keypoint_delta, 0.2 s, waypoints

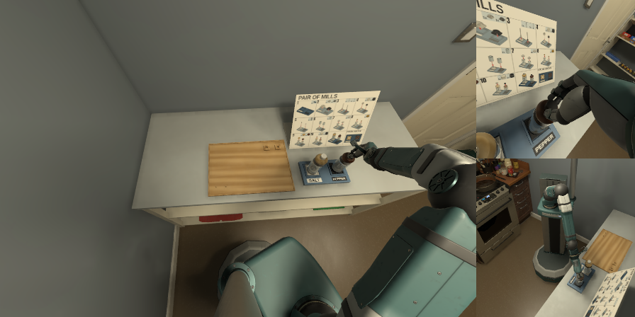R 518 703 397, -17 96 24, 82 0 58, 18, tips 15 28 124, 24 61 126, 7 62 125. Base. Head 62 62. Camera 885, 0 88 47, 100 0 0

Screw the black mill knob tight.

R500501497512498514488498496t502506499i499496499m500496499 B500500500
